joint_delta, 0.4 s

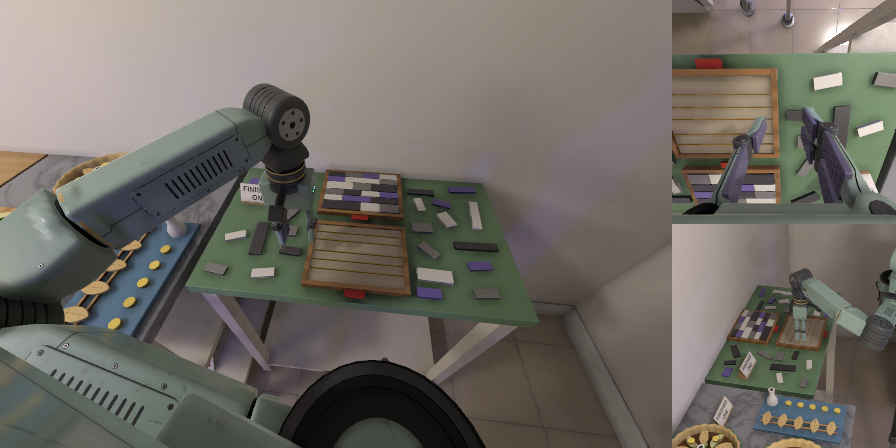R joints -102 102 72 124 70 97 141, 521 230 902, 0 0 -100, -25 97 0, 45. Torso joints 584. Base. Head 22 48. Camera 229 29 1312, 62 25 -74, 37 -93 0

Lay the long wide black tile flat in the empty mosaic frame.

R458456565433585491591500 B500500500
